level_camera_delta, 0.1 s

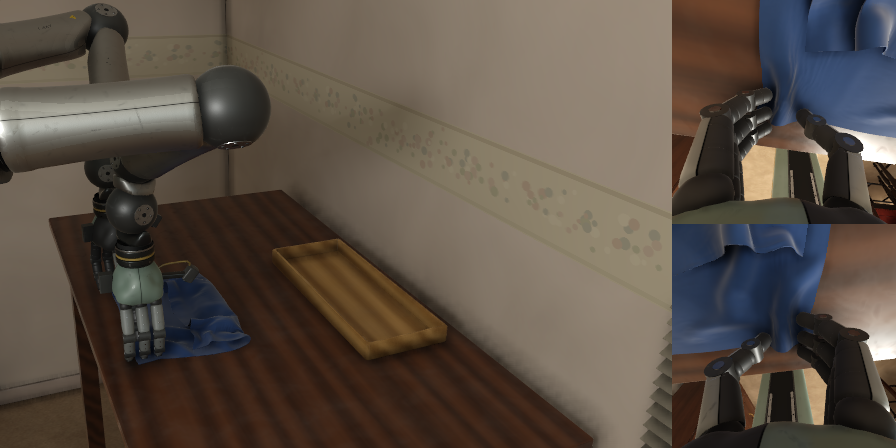R -297 631 1041, 0 100 -1, 37 -1 -93, 30, tips 0 -24 145, 23 23 146, 0 23 146, -23 23 147. L -394 631 1246, 0 100 1, 54 1 -84, 28, tips 0 23 145, 23 -22 147, 0 -22 147, -23 -22 147. Base. Camera 649, 1 37 93, 100 -4 0

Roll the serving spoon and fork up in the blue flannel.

R499502504500500500492t500505500i500496500m500496500r500494500 L502502498500500500492t500497500i500505500m500505500r500505500 B500500500
